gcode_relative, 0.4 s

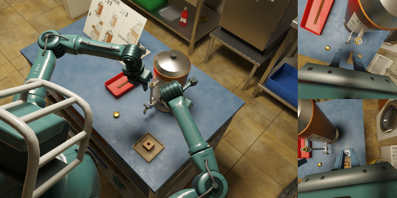R 546 8 277, 42 9 -90, 22 -98 0, 17. L 504 195 251, 20 -3 -98, 30 -95 9, 33. Base. Camera 75 -329 1120, 39 43 -82, 77 -64 3

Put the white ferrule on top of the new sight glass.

T1 G91 G1 X0.0 Y0.0 Z0.0 A0.0 B0.0 C0.0 S11.6
T2 G91 G1 X-28.9 Y10.8 Z-22.2 A-3.0 B3.6 C23.2 S33.3
